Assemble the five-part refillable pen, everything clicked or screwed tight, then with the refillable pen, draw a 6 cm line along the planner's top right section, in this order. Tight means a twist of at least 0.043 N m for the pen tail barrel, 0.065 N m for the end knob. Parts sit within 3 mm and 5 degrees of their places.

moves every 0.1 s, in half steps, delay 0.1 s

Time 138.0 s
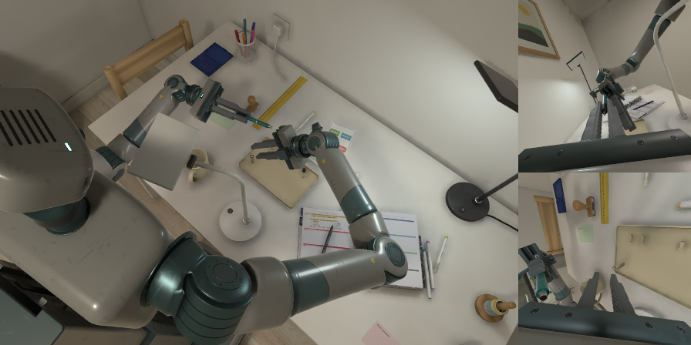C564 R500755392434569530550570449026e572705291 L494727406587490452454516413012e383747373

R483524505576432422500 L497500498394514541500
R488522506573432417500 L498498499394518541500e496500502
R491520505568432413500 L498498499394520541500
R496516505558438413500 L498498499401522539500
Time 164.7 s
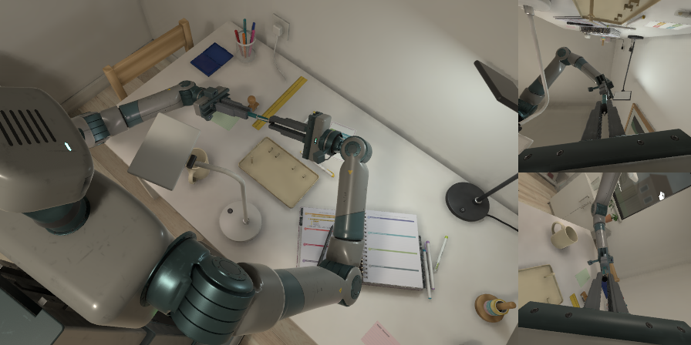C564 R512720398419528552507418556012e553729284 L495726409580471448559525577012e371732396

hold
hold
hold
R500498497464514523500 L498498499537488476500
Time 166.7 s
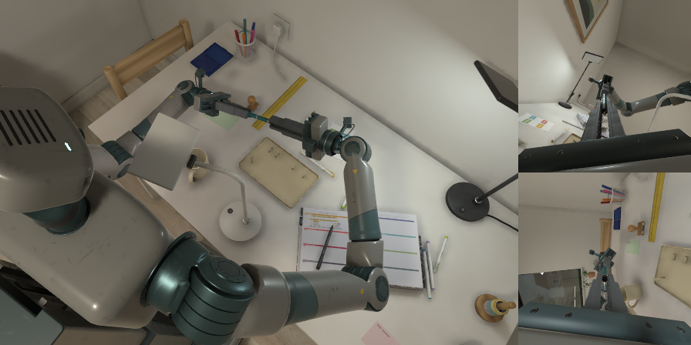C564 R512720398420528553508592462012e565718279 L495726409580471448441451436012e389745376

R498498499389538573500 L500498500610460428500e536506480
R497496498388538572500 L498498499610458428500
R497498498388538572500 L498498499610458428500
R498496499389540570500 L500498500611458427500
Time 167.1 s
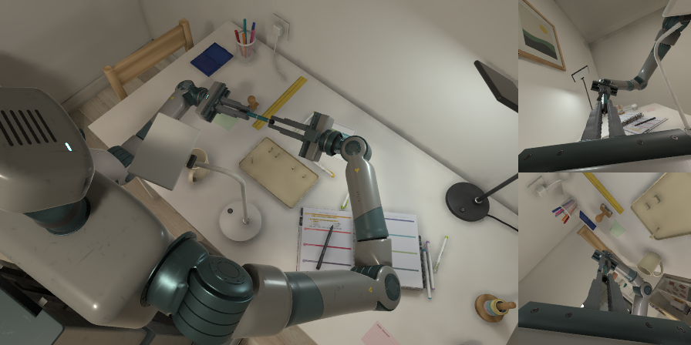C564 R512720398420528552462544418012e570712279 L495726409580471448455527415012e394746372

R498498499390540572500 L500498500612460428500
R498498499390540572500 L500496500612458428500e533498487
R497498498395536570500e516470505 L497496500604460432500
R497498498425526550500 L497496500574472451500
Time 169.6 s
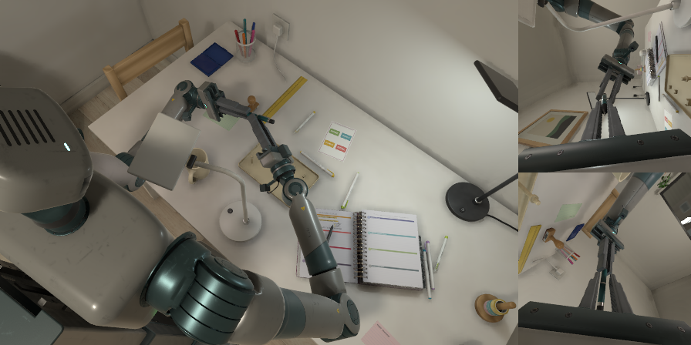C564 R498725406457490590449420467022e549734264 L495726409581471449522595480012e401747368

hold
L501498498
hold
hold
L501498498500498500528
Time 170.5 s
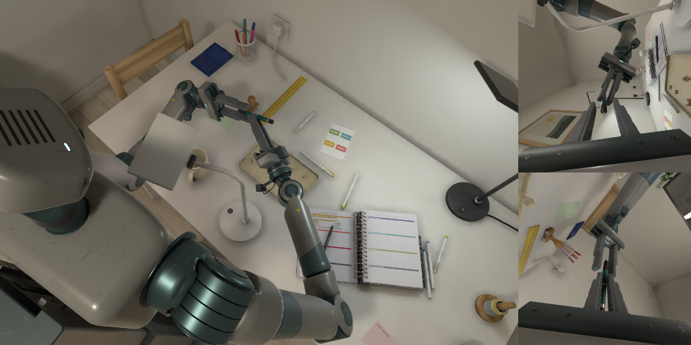C564 R498725407459488590450420467012e546736263 L496726409581471449521595479040e401747368

R524488483 L468510518500502500500
R547480466498502496500 L442518536485506509500
R572472450495506493500 L419526551464514523500
R592468438493512489500 L419526548454516530500
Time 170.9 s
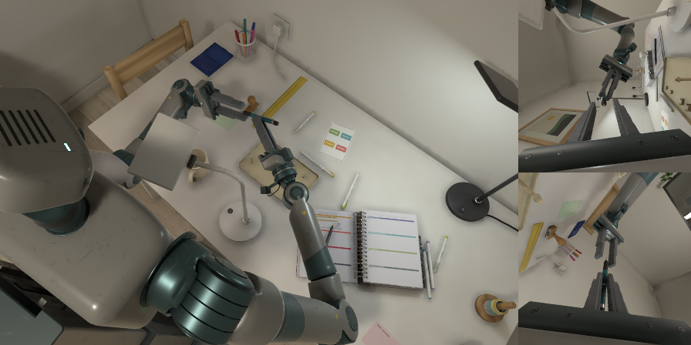C564 R503723403460490591449420468012e549734260 L490728413581471448519595475040e399746370

R601470429490516487500 L442518536459514526500
R606474423487518485500 L469508517474510517500
R614476416485518483500
R619478413484520482500
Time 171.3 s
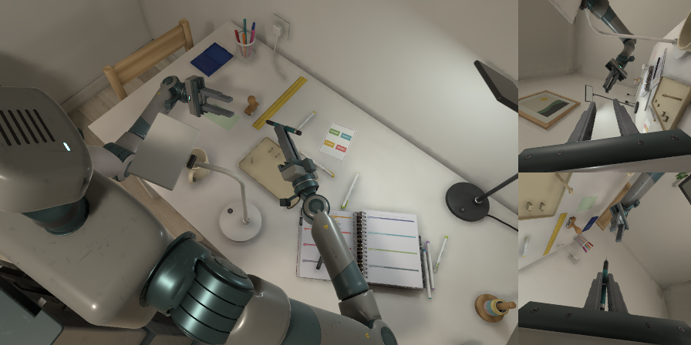C564 R520719391468499595440423479012e564717248 L480731419581471449502588453040e391745376

R622484413482520481500
R622488413480520480500
R622492415478518480500
R622496415478518480500
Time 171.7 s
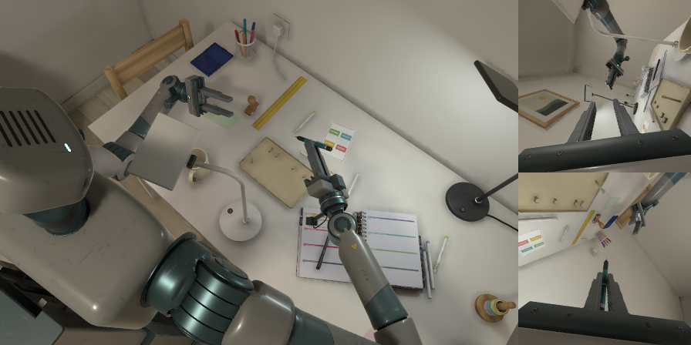C564 R542716376480513597430429494012e576693232 L480731419581471448502588453040e391745376

R622500415476518479500
R623506414474518477500
R625510415472520478500
R623516418472518478500
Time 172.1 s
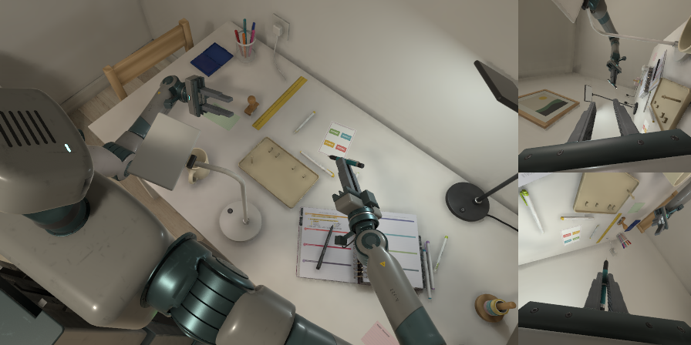C564 R563717362492528596422439512012e579670220 L480731419581471448502588453040e391745376

R620520421472518478500
R612524425470514479500
R604526432472514481500e494436488
R597530434469514481500e497446495
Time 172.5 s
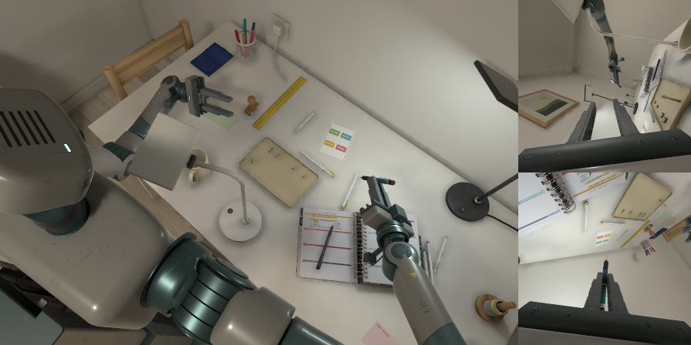C564 R584721349506544589417452529012e578651215 L480731419581471448502588453040e391745376

R599536435468514480500
R603544433463514479500e504456511
R605558435460514476500e510476520
R600566441459514478500e511510519
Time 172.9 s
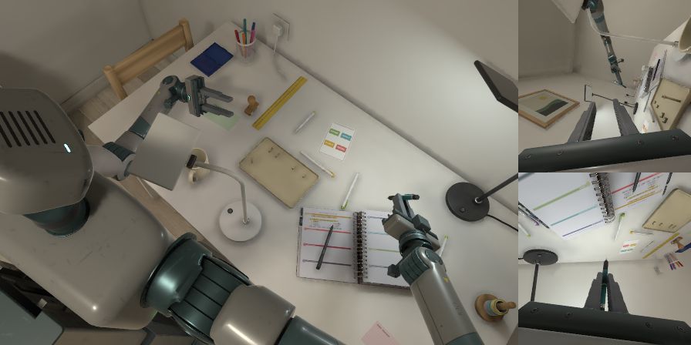C564 R602728339519559578415469543012e578642215 L480731419581471448502588453040e391745376

R588576449457514477500e501580498
R571586454458514480500e490648487
R543586468464510484500e481674485
R519576482475506490500e480652497
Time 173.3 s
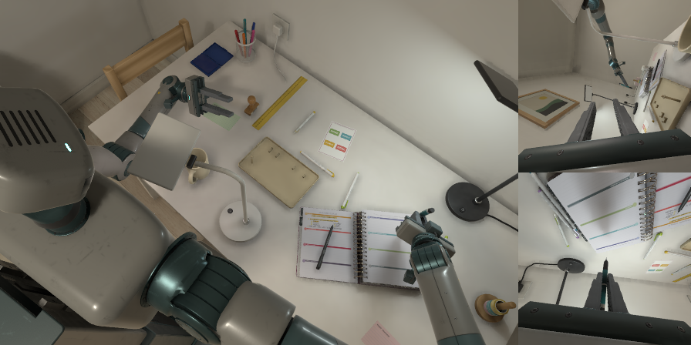C564 R618741330533573560417492555012e579651216 L480731419581471448501588453040e391745376

R502552494
R497526500
hold
R497498500498500499500
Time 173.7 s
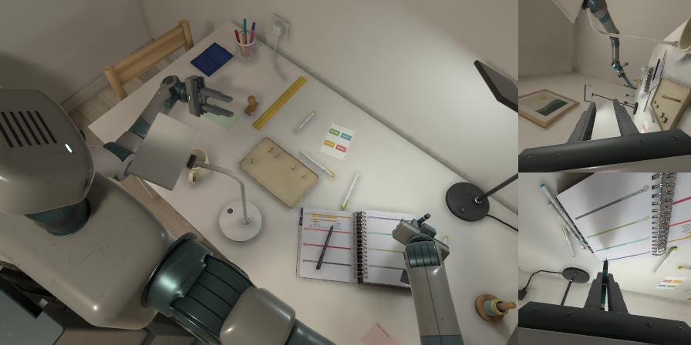C564 R619750329536577553418499557012e576670215 L480731419581471448502588453040e391745376

hold
hold
R496500502
R494508511
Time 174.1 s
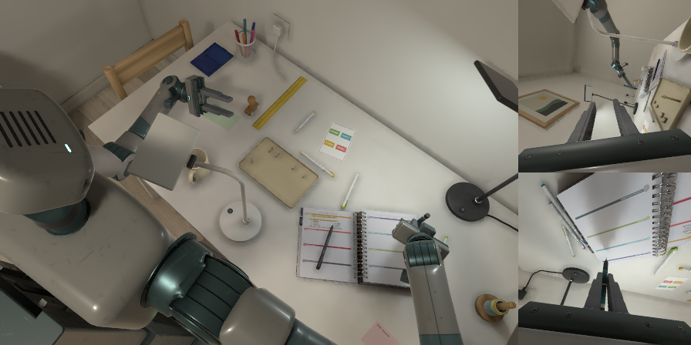C564 R619750329536577553418500557012e576670215 L480731419581471448502588453040e391745376

R494518518
R494522518
R495518509
R496512502
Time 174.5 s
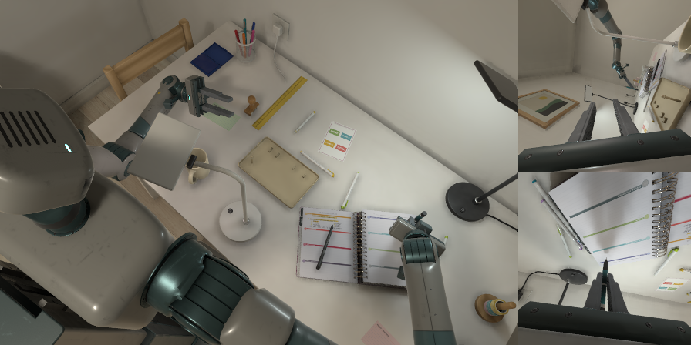C564 R619754332536577553418500557012e575676217 L480731419581471448502588453040e391745376

R497508500
hold
R497502500
hold
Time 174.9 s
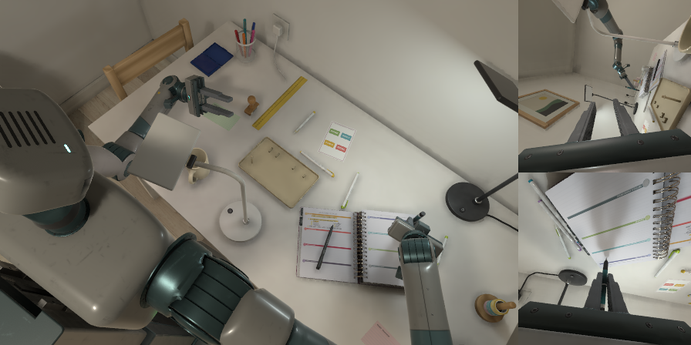C564 R619755332537577553418500557012e575679217 L480731419581471448502588453040e391745376

hold
R494500498
R488500499
R479500501
R468500503
R459500504
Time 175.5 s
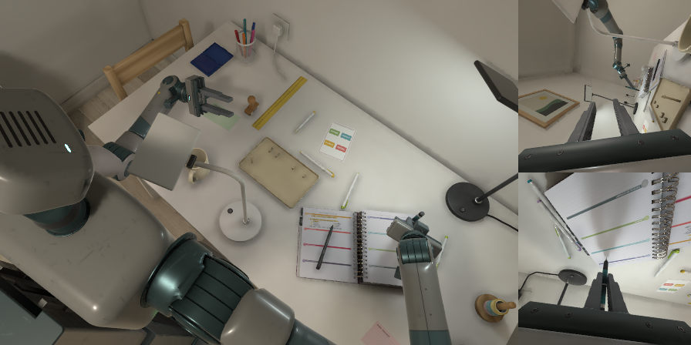C564 R618755332537576553418501557012e574679217 L481731419581471448502588453040e391745376

R455500503
R455500503
R455500503
R456500504
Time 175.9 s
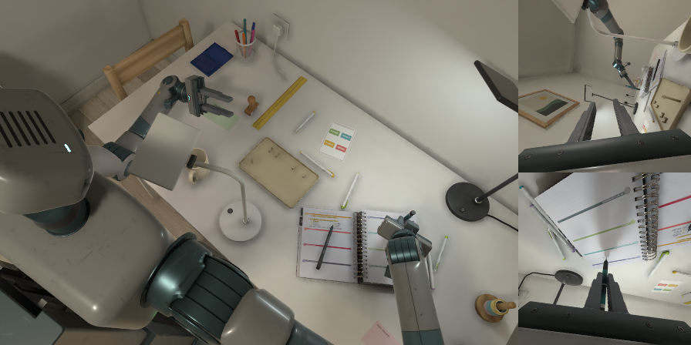C564 R611755333537576553418501557012e574681216 L480731419581471448502588453040e391745376

R459500504
R466500501
R474500500
hold
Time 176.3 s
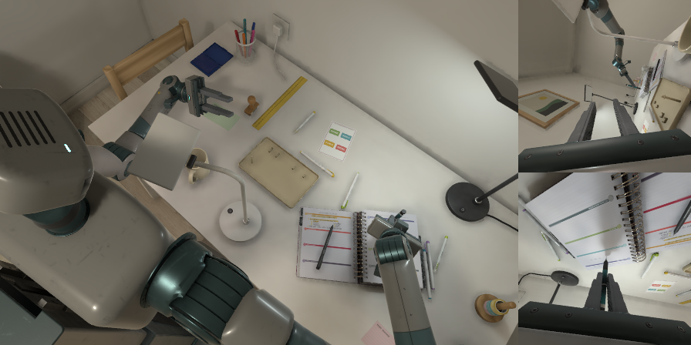C564 R605755333537576553418501557012e573683215 L480731419581471448502588453040e391745376

R493500499
hold
R496500499
hold
R496498499500500500500
R496482499495496496500
R497464498489488489500
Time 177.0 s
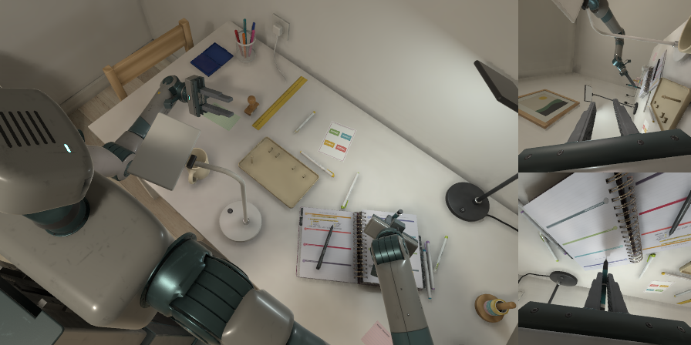C564 R603755333537576553418501557012e572683215 L480731419581471448502588453040e391745376

R500456490468466470500
R500464477447446451500
R500482467430430440500
R504498460423424437500
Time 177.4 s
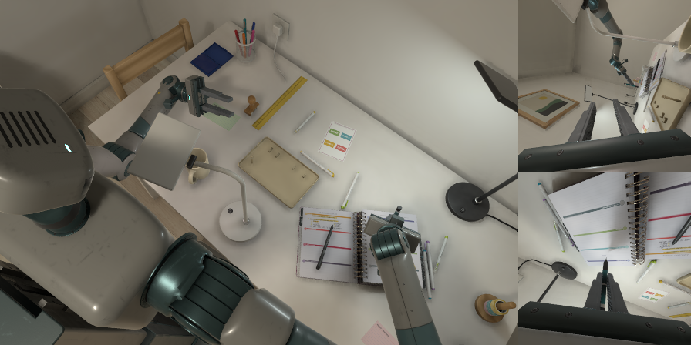C564 R603750332540579547411521541012e575678217 L480731419581471448502588453040e391745376

R506510454417424440500
R509518449415424443500
R509524446412424447500
R509528446410424450500
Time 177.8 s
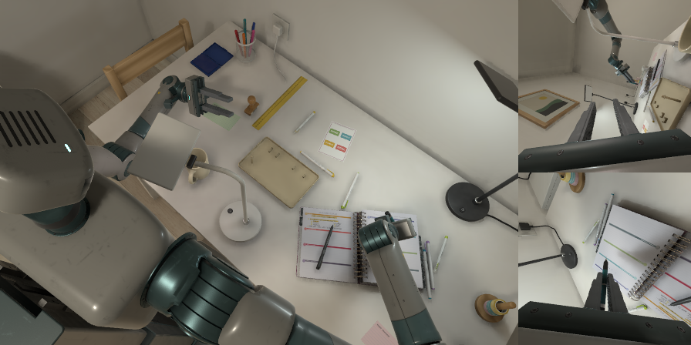C564 R604751325552580530421558481012e577678222 L480731419581471448502588453040e391745376

R512532446406426454500
R514534447404428458500
R514536450398432461500
R512536456400436465500
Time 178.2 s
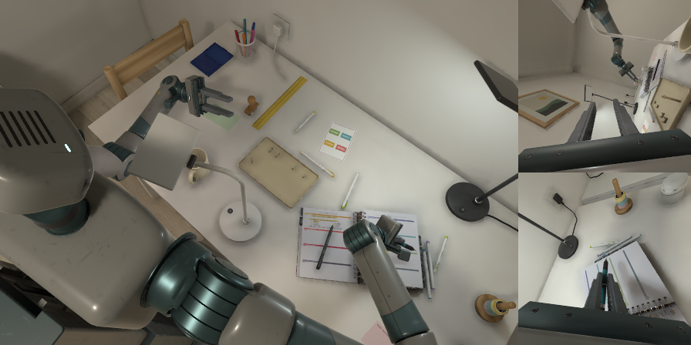C564 R607757315565575513460548422012e578683226 L480731419581471448502588453040e391745376

R508534471417450473500
R504532482442466483500
R498534493469484491500
R497534498
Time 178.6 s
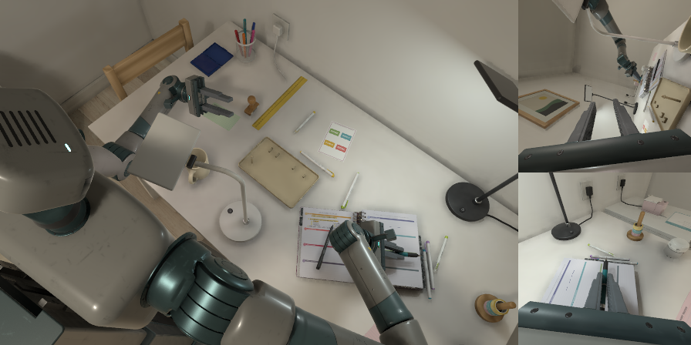C564 R609763309575566499494505400012e577690232 L481731419581471448502588453040e391745376

R498532499
R497524500
R497514500
hold
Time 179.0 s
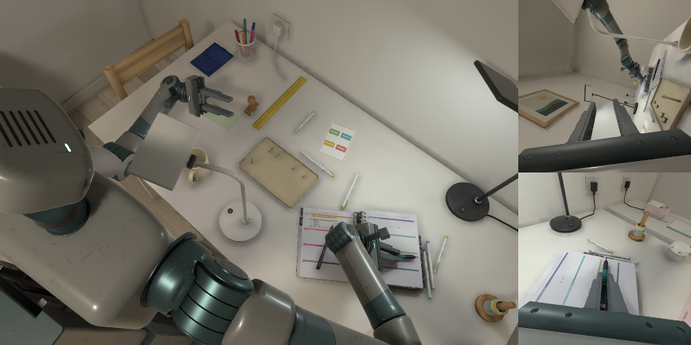C564 R609769309576564497497500400012e576694234 L480731419581471448502588453040e391745376

hold
hold
R497500498
R497498498500500500518
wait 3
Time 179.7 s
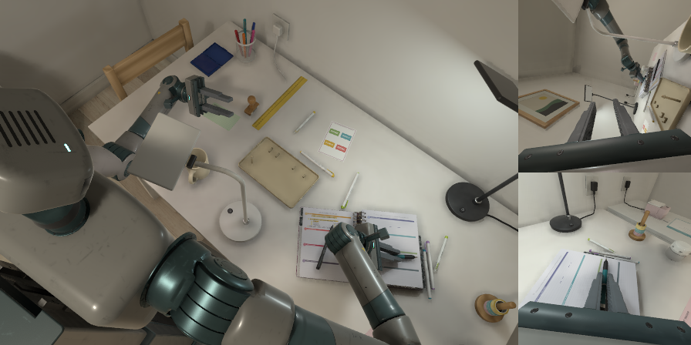C564 R609769309577564498497500400012e576695234 L480731419581471448502588453040e391745376

hold
hold
hold
R497496500
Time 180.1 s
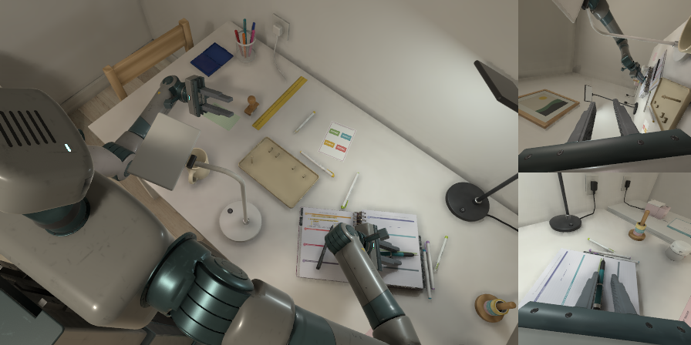C564 R609769309577564498497500400030e576695234 L481731419581471448502588453040e391745376

R497492500
R494476501
R490454500
R482432501
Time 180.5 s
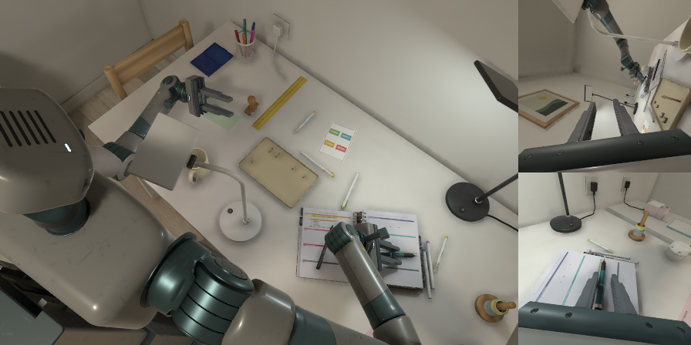C564 R609768309577564497497500400030e576694234 L481731419581471448502588453040e391745376

R472420501
R462416500
R457416500
R459426501
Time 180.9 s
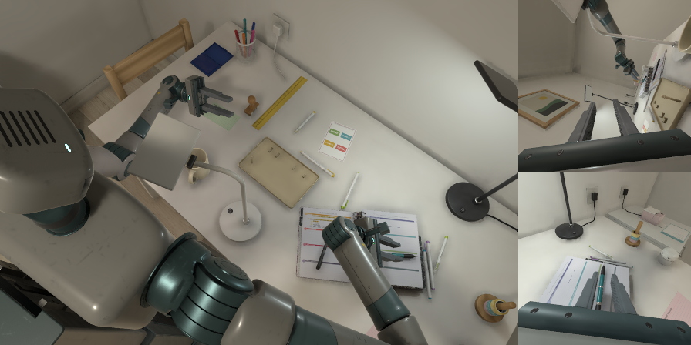C564 R604755309576564498497500400030e578690233 L480731419581471448502588453040e391745376

R464442500
R476466499
R487482500
hold
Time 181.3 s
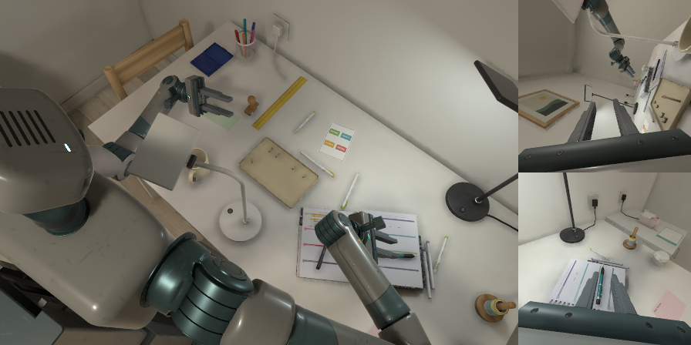C564 R598746309576564498497500400030e579688233 L480731419581471448502588453040e391745376

hold
hold
hold
hold
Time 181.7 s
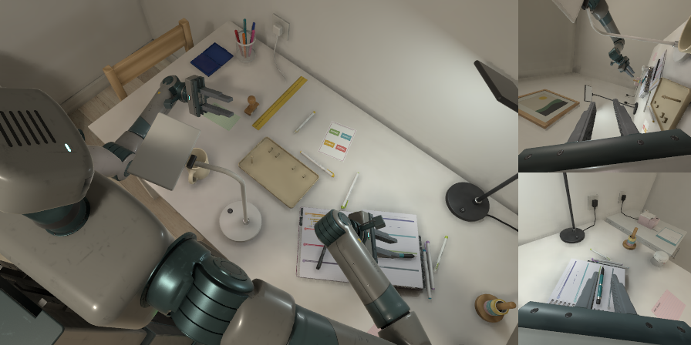C564 R598745310577564497497500400030e579688234 L481731419581471448502588453040e391745376

hold
hold
hold
hold
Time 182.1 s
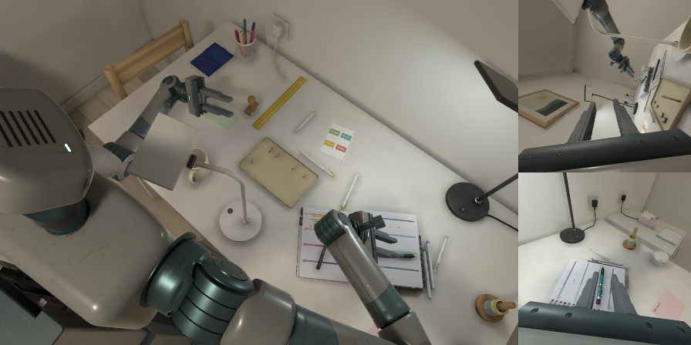C564 R598745310577564497497500400030e579688234 L480731419581471448502588453040e391745376

done
